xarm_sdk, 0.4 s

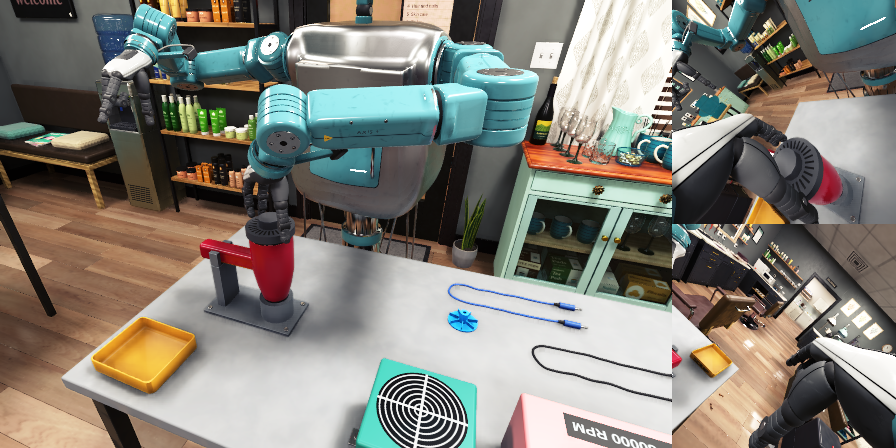R 457 -309 348, 25 7 -97, 93 25 26, 72, tips 15 -12 123, 16 105 124, 6 44 74. L 456 40 215, 0 0 -100, 40 92 0, 96, tips 15 10 124, 24 -100 126, 6 -104 125. Base. Camera 873 420 518, -75 -44 -48, -51 86 1
right.set_servo_cartesian([457.3, -309.4, 347.7, 165.0, -0.1, 105.0])
right.set_gripper_position(636)
right.move_thumb(15.2, -12.3, 123.0)
right.move_index(15.7, 105.5, 123.8)
right.move_middle(5.9, 43.5, 74.1)
left.set_servo_cartesian([455.6, 40.5, 215.2, 179.9, -0.2, 156.4])
left.set_gripper_position(850)
left.move_thumb(15.0, 10.3, 123.6)
left.move_index(23.9, -99.6, 126.2)
left.move_middle(6.4, -104.4, 125.3)
base.move(0.0, 0.0, 0.0)

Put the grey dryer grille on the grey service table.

right.set_servo_cartesian([457.3, -309.4, 347.6, 165.0, -0.1, 105.0])
right.set_gripper_position(632)
right.move_thumb(15.0, -12.0, 123.1)
right.move_index(15.8, 105.7, 124.2)
right.move_middle(5.9, 43.5, 74.0)
left.set_servo_cartesian([455.5, 40.6, 214.5, 180.0, -0.1, 105.6])
left.set_gripper_position(847)
left.move_thumb(14.8, 10.2, 123.6)
left.move_index(24.2, -103.8, 124.5)
left.move_middle(6.3, -104.5, 125.2)
base.move(-0.1, -0.1, 0.0)
